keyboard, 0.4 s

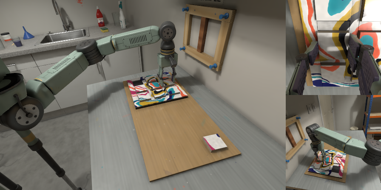R 93 413 668, 1 100 0, -97 1 -24, 53. Base. Camera 459, -5 60 80, 100 8 0

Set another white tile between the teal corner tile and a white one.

> f4 x9
